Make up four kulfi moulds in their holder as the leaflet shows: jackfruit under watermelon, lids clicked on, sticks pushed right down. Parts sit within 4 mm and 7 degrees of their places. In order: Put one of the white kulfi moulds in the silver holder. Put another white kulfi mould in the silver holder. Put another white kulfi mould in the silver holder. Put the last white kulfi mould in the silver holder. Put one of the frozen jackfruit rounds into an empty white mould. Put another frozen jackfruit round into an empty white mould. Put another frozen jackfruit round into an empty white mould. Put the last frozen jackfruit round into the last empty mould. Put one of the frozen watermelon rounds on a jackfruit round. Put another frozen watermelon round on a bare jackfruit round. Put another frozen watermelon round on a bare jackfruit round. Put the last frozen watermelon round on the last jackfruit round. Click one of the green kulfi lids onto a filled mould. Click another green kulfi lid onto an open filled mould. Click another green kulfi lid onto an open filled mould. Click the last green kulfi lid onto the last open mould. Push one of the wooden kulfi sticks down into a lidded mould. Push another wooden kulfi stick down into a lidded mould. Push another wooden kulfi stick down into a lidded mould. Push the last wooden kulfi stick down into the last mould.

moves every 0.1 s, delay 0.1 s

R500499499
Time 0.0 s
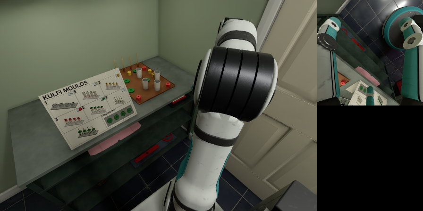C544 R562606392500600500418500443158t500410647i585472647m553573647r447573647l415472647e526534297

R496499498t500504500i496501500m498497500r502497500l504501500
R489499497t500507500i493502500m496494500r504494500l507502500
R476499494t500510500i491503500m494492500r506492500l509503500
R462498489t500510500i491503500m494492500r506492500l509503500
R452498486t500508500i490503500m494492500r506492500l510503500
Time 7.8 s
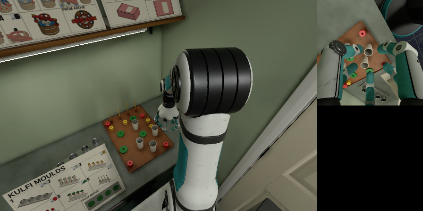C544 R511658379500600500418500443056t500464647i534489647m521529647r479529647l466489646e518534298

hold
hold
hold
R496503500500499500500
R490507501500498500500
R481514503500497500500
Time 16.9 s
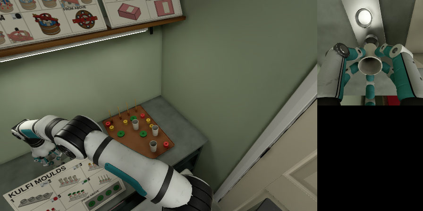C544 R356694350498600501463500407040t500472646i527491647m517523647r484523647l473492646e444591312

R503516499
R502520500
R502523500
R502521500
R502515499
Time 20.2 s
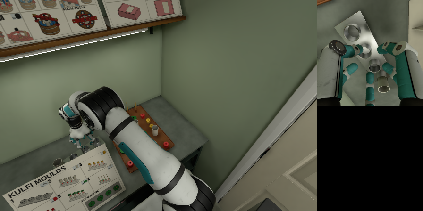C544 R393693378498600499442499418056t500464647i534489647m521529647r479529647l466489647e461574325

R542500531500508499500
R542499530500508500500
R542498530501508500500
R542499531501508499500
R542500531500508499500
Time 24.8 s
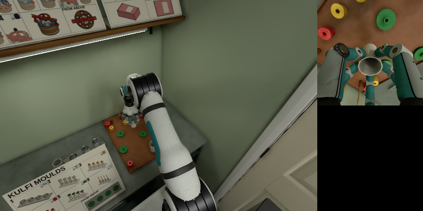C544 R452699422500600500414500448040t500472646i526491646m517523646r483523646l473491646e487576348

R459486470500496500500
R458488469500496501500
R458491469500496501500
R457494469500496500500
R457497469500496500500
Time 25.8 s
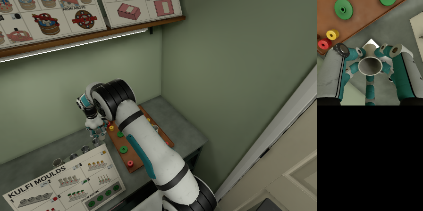C544 R403691388500600500423500436040t500472646i526491646m517523646r483523646l474491646e465573329

R457501469500496501500
R458501470500497501500
R459502469500497501500
R460502471500496501500
R464501474500497501500
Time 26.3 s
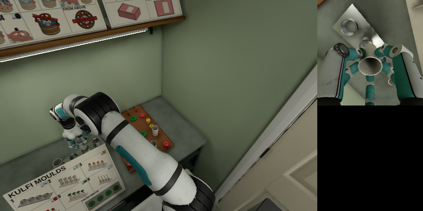C544 R379693371500600500427500431040t500472646i526491646m517523646r483523646l474491646e453581321

R474501481500498501500
R485500488
R494499494
hold
hold
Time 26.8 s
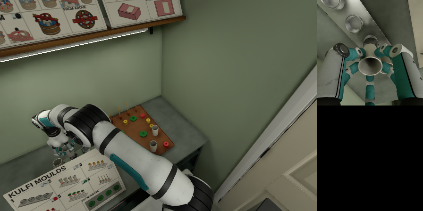C544 R369693364500600501429500429040t500472646i526491646m517523646r483523646l474491646e450586319

hold
R502503500
R503509500
R503516500499499500500
R503520500
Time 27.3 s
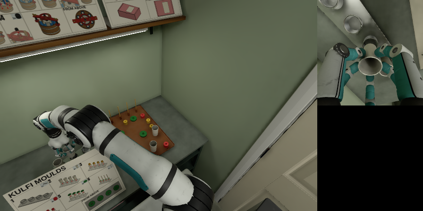C544 R369698364500600500430500429040t500472646i526491646m517523646r483523646l474491646e449588319

R503523500500500500500
R502521499
R502515499
R501508500t500503499i496502499m498497499r503497498l504501499
R501504500t500501500i499501500m499499500r501499500l501500500
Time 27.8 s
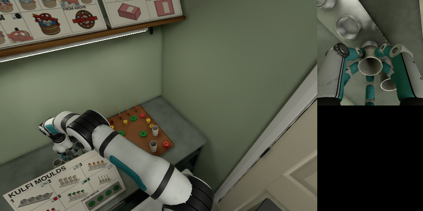C544 R369707364500600500430500429040t500472646i526491646m517523646r483523646l474491646e447593320

Rt500499500i501500500m500501500r500501500l499500500
hold
Rt500499500m501501500r499501500l499500500
Rt500499500i501499500l499500500
Rt500497500i503499500m502502500r498502500l497499500
Rt500494500i505498500m503504500r497504500l495498500
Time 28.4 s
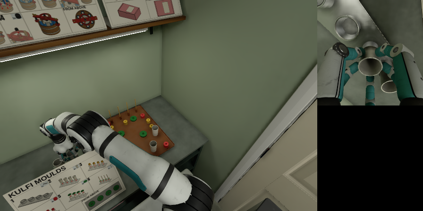C544 R369708364500600500430500429044t500471646i528491646m518524646r482524647l472491646e447594320

Ri505498500r497504500l495498500
Ri504499500m502503500
hold
Rt500499500
Rl499500500
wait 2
R502492500
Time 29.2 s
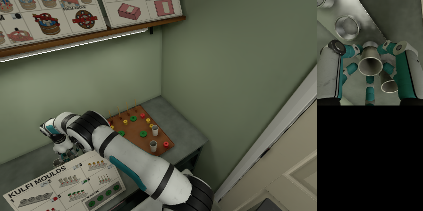C544 R369708364500600500430500429055t500464646i534489646m521529646r479529647l466489646e447594320

R503484500
R509478504500501500500
R518477509500502500500
R530475516500503500500
R539476521500504500500
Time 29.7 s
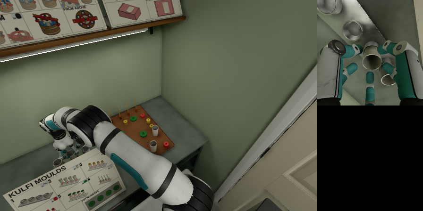C544 R374699367499600500428500430055t500464646i534489646m521529646r479529647l466489646e453583321

R543477523500504500500
R544478522500504499500
R546481520500504499500
R548485517499504499500
R551489514499504500500
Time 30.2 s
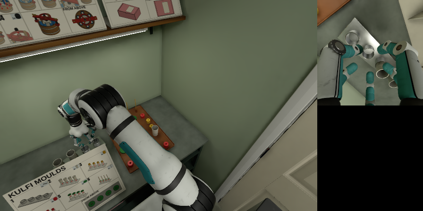C544 R398688378500600500423500436055t500464646i534489646m521529646r479529647l466489646e466568325

R552492512500504500500
R553495509500504499500
R553498508500504499500
R553499507500504499500
R553499507500505499500
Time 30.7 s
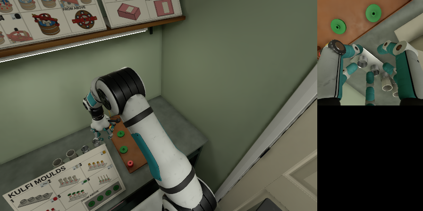C544 R426685384500600500418499442055t500464646i534489646m521529646r479529647l466489646e480557326

R553499507500504500500
R553500506500504500500
R554502504500504499500
R553505501500504499500
R552509497500505500500
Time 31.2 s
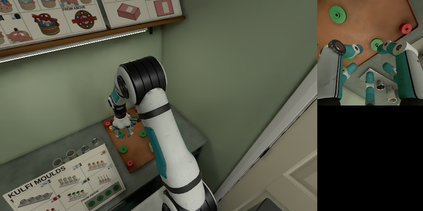C544 R452686387500600499414499448055t500464646i534489646m521529646r479529647l466489646e491552326

R551512493500505500500
R550515490500504499500
R549517488500504499500
R545518488500504499500
R539518490500503499500
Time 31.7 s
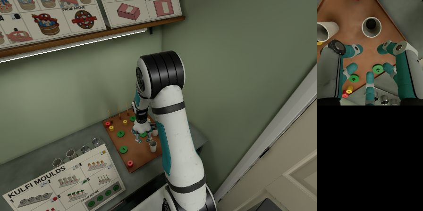C544 R479693384500600499410499456055t500464646i534489646m521529646r479529647l466489646e501549327

R525517493
R512514496501501500500
R504507498
hold
hold
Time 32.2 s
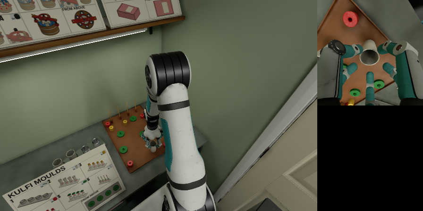C544 R490702380500600500409500459055t500464646i534489646m521529646r479529647l466489646e505551331

R500503500
R500507501
R500512501
R500515500
R500513499
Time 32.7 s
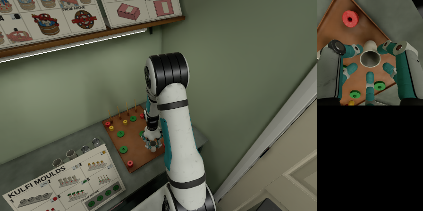C544 R490706381500600500409500459055t500464646i534489646m521529646r479529647l466489646e504554335

R501508499500500500500
R501503500
hold
hold
Rt500501500i499500500m499499500r501498500l501500500
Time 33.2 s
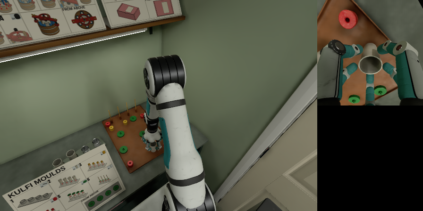C544 R490709381500600500409500459055t500464646i534489646m521529646r479529647l466489646e503555337

Rt500504500i496501500m497496500r503496500l504501500
Rt500508500i492502500m495494500r503496500l508503500
Rt500509500i491503500m497496500r503496500l509503500
Rt500504500i496502500m497496500r503496500l504502500
Rm499499500r503496500
Rt500502499i496501498m497496498r503497498l504501498
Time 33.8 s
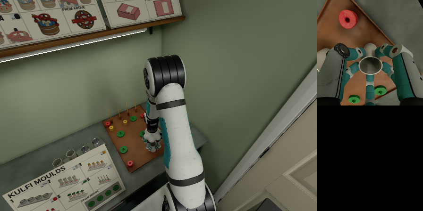C544 R490709381500600500409500459042t500472647i528491647m518524647r483524647l472491647e503555337

Rt500504498i493502497m496494497r504495497l507502497
R501500499r503496497
Rl506501498
Rl505501498
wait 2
R500492499
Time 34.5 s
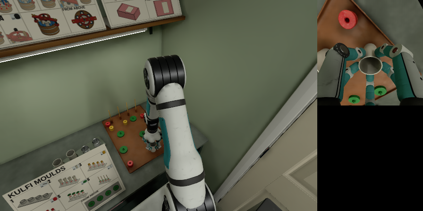C544 R490709381500600500409500459041t500472646i527491646m517523646r483523646l473491646e503556337

R500484499
R496478500
R490476499500499500500
R475477499500498500500
R461481498499497500500
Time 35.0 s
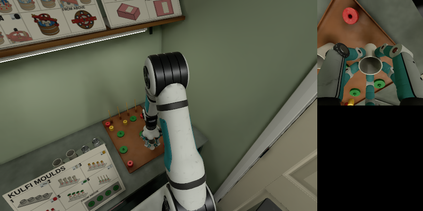C544 R486700381500600500409500458041t500472646i527491646m517523646r483523646l473491646e502550329

R452484498499497500500
R449485498500496500500
R448488498500496500500
R448492498500496501500
R447495498500496501500
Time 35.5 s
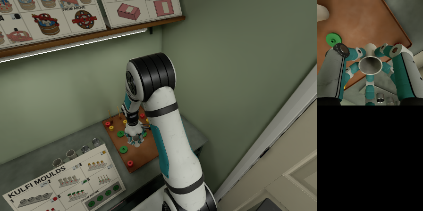C544 R459692380501600500412501452041t500472646i527491646m517523646r483523646l473491646e491551325

R447497498500497501500
R447498498500497501500
R447499498500496501500
R448499498500496501500i493501498m497495498
R448499498500496501500
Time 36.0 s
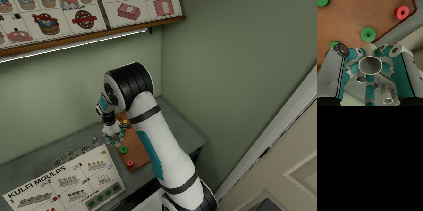C544 R430691379501600500416501446041t500472646i527491646m517523646r483523646l473491646e477558325

R448500498500496501500
R448501498500497501500
R448501498500497501500
R448501498500496501500
R450502499500496501500
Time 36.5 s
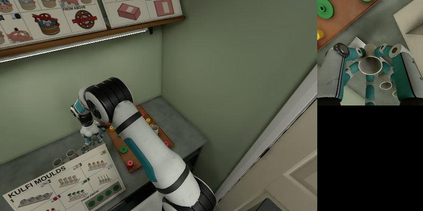C544 R400692378501600499420500440041t500472646i527491647m517523646r483523646l473491646e463572325

R455502499500497501500r502497499l506500498
R468501499500498501500
R481500499
R493499500
R499499499
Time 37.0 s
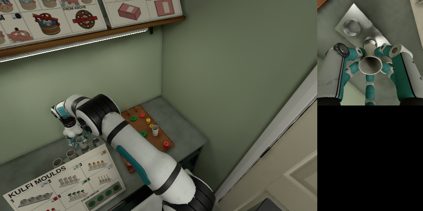C544 R382693378500600499422500437041t500472646i527491647m517523646r483523646l473491646e456583326

hold
hold
R502503500
R503509500
R503516500501499500500
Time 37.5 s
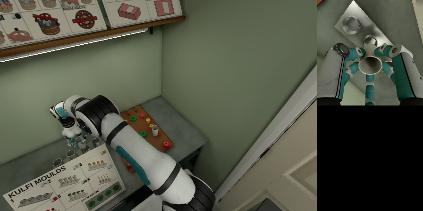C544 R381695378500600499422500437041t500472646i527491647m517523646r483523646l474491646e455584326

R502520500
R502522499500500500500
R502520499
R502515500
R502509500i495501498m498497499r502498499l504501499
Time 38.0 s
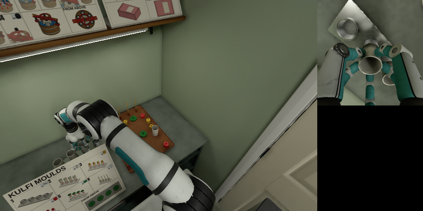C544 R382705378500600500423500437041t500472646i527491647m517523646r483523646l474491646e453589327

Rt500501500i498500500m499499500r501499500l501500500
R501500499t500499500i501500500m500501500r500501500l499500500
hold
Rt500499500i501500500m501501500r499501500
Rt500499500r499501500l499499500
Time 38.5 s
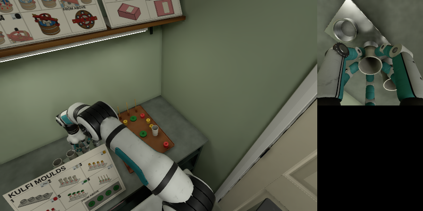C544 R382708378500600500423500437043t500471646i528490647m517524647r482524646l472491647e453591327

Rt500497500i503499500m502502500r498503500l497499500
Rt500495500i506498500m503504500r497504500l495498500
Rt500495500m503504500l495499500
hold
hold
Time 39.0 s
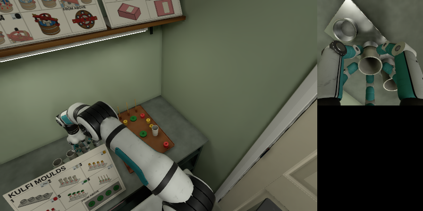C544 R382708378500600500423500437054t500465646i534489647m521528647r479528647l467489647e453591327

Ri501500500m500501500r500501500
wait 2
R501492500
R503485500
R510478502500502500500
R519475506500505500500
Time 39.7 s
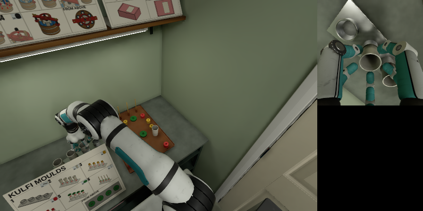C544 R384702378500600500422500437055t500465646i534489647m521529647r479529647l466489647e455586327

R532476510500508500500
R543479513500511500500
R548485515500514500500
R550491515500515500500
R550495515500515499500
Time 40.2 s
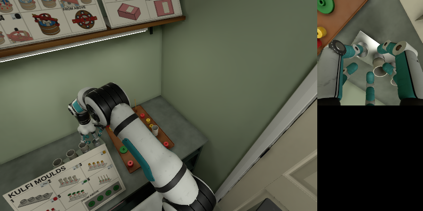C544 R402694384500600500411500454055t500465646i534489647m521529647r479529647l466489647e464573328

R550497515500516499500
R551499515500516500500
R551499516500516500500
R551499516500516499500
R550499515500516499500
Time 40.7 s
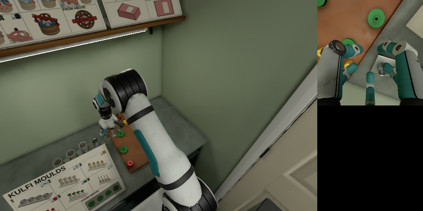C544 R430693393500600500402500482055t500465646i534489647m521529647r479529647l466489647e477564332

R550499515500516500500
R551498515500516500500
R551499515500515500500
R550500515500515499500
R550503515500516499500
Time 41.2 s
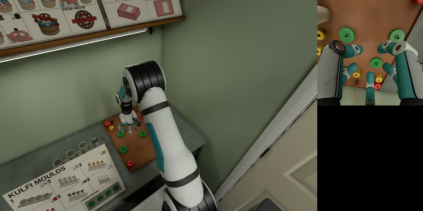C544 R459693402500600500401500515055t500465646i534489647m521529647r479529647l466489647e492559336

R550504515500516500500
R550505515500515500500
R549507515500515499500
R546509514500514499500
R540510512500512500500
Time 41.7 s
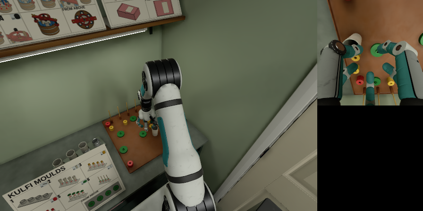C544 R486697411500600499410500543055t500465646i534489647m521529647r479529647l466489647e504561342

R526511507501508500500
R512512503
R503507500
hold
R500499499
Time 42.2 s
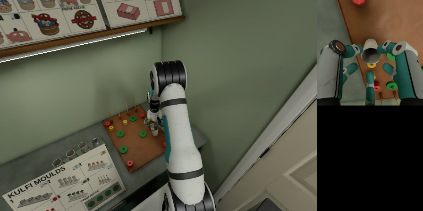C544 R493702413500600500413500549055t500465646i534489647m521529647r479529647l466489647e507564345

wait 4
R500499498
hold
R500499499
hold
hold
R501503499500501500500
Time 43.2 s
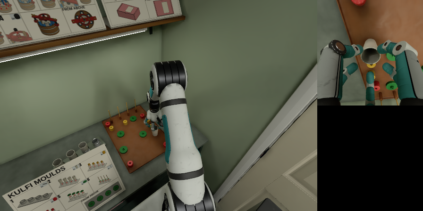C544 R493701413500600500413500549055t500465646i534489647m521529647r479529647l466489647e506564345

R501507498
R500512498
R500515498
R501513498
R501508499
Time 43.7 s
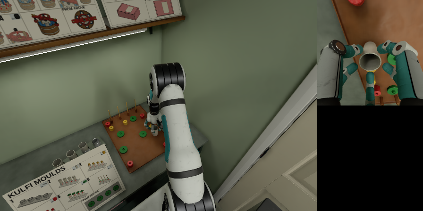C544 R493708412500600500413500550055t500465646i534489647m521529647r479529647l466489647e506567348

R500503499500500500500
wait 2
Rt500501500i498501500m499498500r501498500l501501500
Rt500505500i494502500m497496500r503496500l505502500
Rt500508500m495493500r505493500l508503500
Rt500504500i494502500m497496500r503496500l505501500
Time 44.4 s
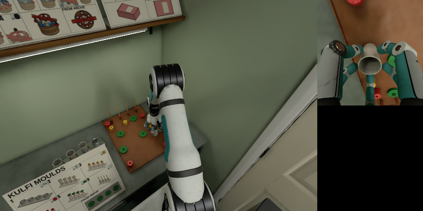C544 R493709412500600500413500550052t500466646i532489647m520527647r480527647l468490647e506568348

Rt500505500i494502500m497496500r503496500l505501500
Rt500501500i497501499m499498499r501498499l502500499
Rt500504498i494502497m496495497r504494497l506502497
hold
Rr503495498
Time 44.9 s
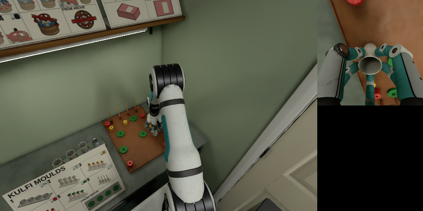C544 R493709412500600500413500550040t500471646i527491647m516523646r483523646l473491646e506568348

Rr503496498
hold
hold
R501493500
R500486500
R498479499
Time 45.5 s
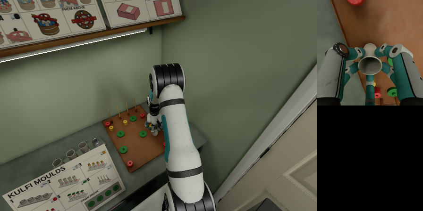C544 R493706412500600500413500550040t500471646i527491646m516523646r483523646l473491646e506566347

R493476497
R480477494500499500500
R466481492500498500500
R457483491499497500500
R454485490
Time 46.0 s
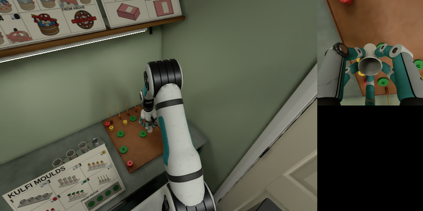C544 R479695410500600500412501547040t500471646i527491646m516523646r484523646l473492646e500561341

R452488489500498500500
R452491489500497500500i495500498m498496499
R452493489500497501500
R451496489500497501500
R451497489
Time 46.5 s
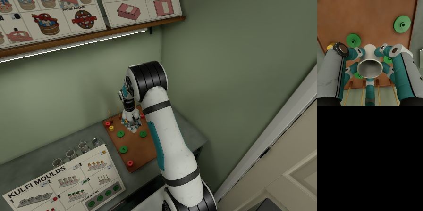C544 R455691405501600500410501544039t500472646i526491646m516522646r484522646l473492646e491561337

R451499489500498500500
R451499489500497501500
R451499489500497501500
R452500489500498501500
R452501489501498501500
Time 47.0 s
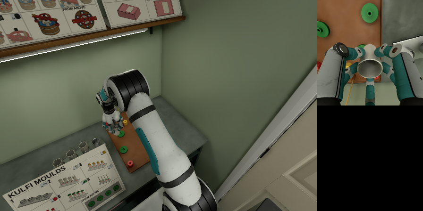C544 R427691399501600500408501539039t500472646i526491646m516522646r484522646l473492646e478566335

R452501489501497500500
R452501490500497500500
R455502490500498501500
R461502491500498501500
R472501493500498501500
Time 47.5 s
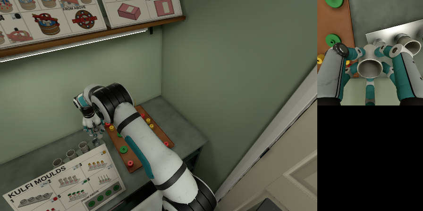C544 R399693393501600500406501535039t500472646i526491646m516522646r484522646l473492646e464579332

R484500496
R494499498
hold
R501499500
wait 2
Rt500505499m499497499r501497499l505500499
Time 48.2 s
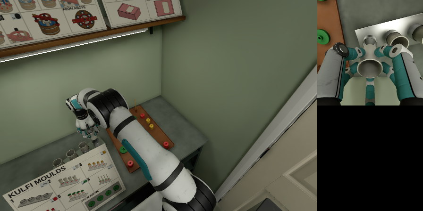C544 R394693392500600500406500534039t500472646i526491646m516522646r484522646l473492646e461581332

R502498500
R503498501
hold
hold
hold
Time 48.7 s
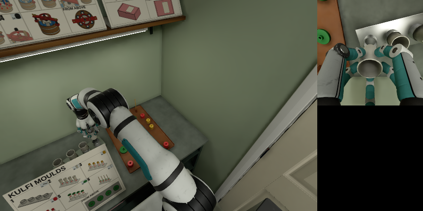C544 R395693392500600500406500534039t500472647i526491646m516522646r484522646l473491646e461581332

R501505499
R501511499
R501518498
R502522498
R502525499
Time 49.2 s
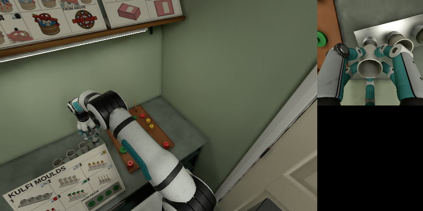C544 R395701391500600500406500534039t500472647i526491646m516522646r484522646l473491646e460585333

R502525500
R501519500
R501511500t500503498i497500499m499498499r501498499l504500498
R501504499t500501500i499500500m500499500r500499500l501500500
R502501499t500499500i501500500m500501500r500501500l499500500
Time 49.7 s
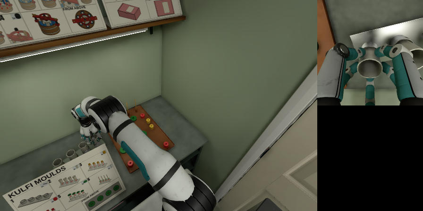C544 R395710391500600500406500534040t500471646i527491646m516522646r484522646l473491646e458591334

hold
Rt500499500m501501500r499501500l499500500
Rt500499500i501499500m501501500r499501500l499499500
Rt500497500i503499500m502502500r498502500l497499500
Rt500494500i506498500m504505500r496505500l494498500
hold
